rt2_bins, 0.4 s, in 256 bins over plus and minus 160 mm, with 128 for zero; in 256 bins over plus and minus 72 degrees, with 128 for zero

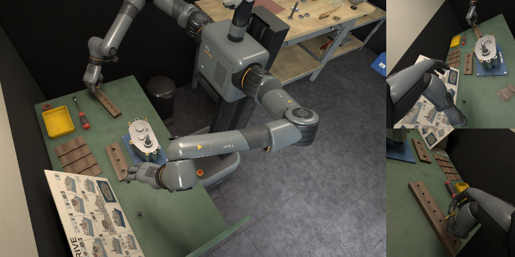R 587 -326 893, 0 0 -100, 80 60 0, 0, tips 17 36 107, 24 53 108, 6 44 68, -13 40 60. L 587 319 1069, -1 0 -100, -57 82 0, 96, tips 17 22 117, 30 -115 118, 6 -116 119, -19 -116 116. Base. Camera 689 599 1807, -37 -44 -82, -85 52 10

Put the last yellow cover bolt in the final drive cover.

0 124 151 152 128 127 132 254 128 128 128 128 128 128 128 128 128 128 128 128 128 128 128 128 128 128 0 128 128 128 128 128 128 128 128 128 128 128 128 128 128 128
